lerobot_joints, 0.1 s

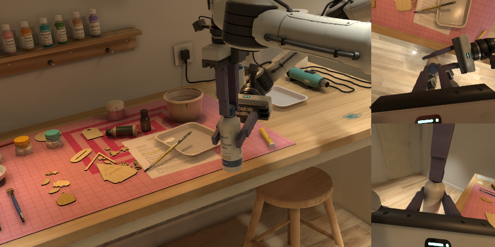R joints 59 58 -93 90 -8 43 -117, 462 -107 143, 15 96 -25, 99 -16 0, 51. L joints 97 -14 -96 58 -80 87 -130, 459 -130 219, 1 1 -100, -36 -93 -1, 29. Torso joints 380. Camera 175 971 678, 31 -86 -40, -95 -30 -9
{"right_j1.pos": 58.7, "right_j2.pos": 58.1, "right_j3.pos": -92.9, "right_j4.pos": 89.6, "right_j5.pos": -8.4, "right_j6.pos": 43.3, "right_j7.pos": -117.1, "right_grip.pos": 40, "left_j1.pos": 97.4, "left_j2.pos": -14.1, "left_j3.pos": -96.4, "left_j4.pos": 58.1, "left_j5.pos": -80.2, "left_j6.pos": 87.3, "left_j7.pos": -129.5, "left_grip.pos": 22, "t1.pos": 379.8}

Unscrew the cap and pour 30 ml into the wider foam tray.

{"right_j1.pos": 58.7, "right_j2.pos": 58.4, "right_j3.pos": -92.9, "right_j4.pos": 90.4, "right_j5.pos": -8.2, "right_j6.pos": 42.1, "right_j7.pos": -116.9, "right_grip.pos": 35, "left_j1.pos": 97.7, "left_j2.pos": -14.0, "left_j3.pos": -96.9, "left_j4.pos": 58.1, "left_j5.pos": -79.4, "left_j6.pos": 86.7, "left_j7.pos": -110.8, "left_grip.pos": 18, "t1.pos": 379.9}
